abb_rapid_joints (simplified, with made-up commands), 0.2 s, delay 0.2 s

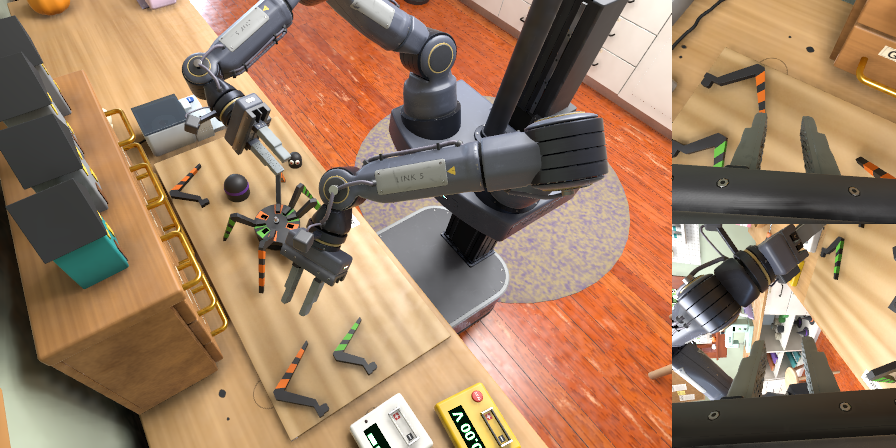R joints 8 49 18 62 -144 -84 -27, 568 -24 242, -22 91 -35, 30 -28 -91, 32. L joints 6 43 29 88 -89 56 -96, 659 193 132, 60 27 -75, 37 -93 -3, 30. Torso joints 513. Base. Camera 769 497 821, -31 -49 -82, -85 53 0
T_ROB_R: MoveAbsJ [8.2,48.6,17.9,62.0,-143.7,-83.9,-27.4], v10, fine, tool0;
T_ROB_R: g_MoveTo 31.7;
T_ROB_L: MoveAbsJ [5.6,43.5,29.1,87.5,-89.3,55.9,-95.6], v10, fine, tool0;
T_ROB_L: g_MoveTo 30.3;
Set_torso [513.5];
Set_base [0.0,0.0,0.0];

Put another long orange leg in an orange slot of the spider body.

T_ROB_R: MoveAbsJ [8.3,48.5,17.9,62.1,-143.7,-83.8,-27.4], v10, fine, tool0;
T_ROB_L: MoveAbsJ [6.6,50.9,21.2,84.7,-103.0,51.8,-79.0], v200, fine, tool0;
Set_base [-0.2,-0.1,0.0];
